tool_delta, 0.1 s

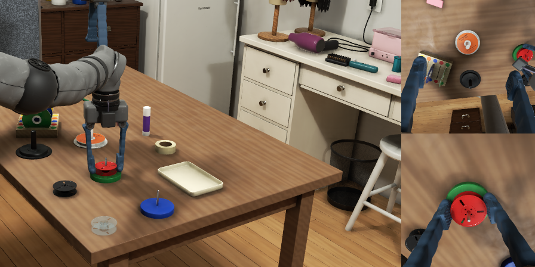R -187 652 1374, 1 100 -2, 96 -1 29, 49. L -241 404 1581, 0 100 0, 35 0 -94, 124. Camera 680, 3 37 93, 100 -7 0

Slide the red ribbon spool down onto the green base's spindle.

R500500499500500500523 L500500500
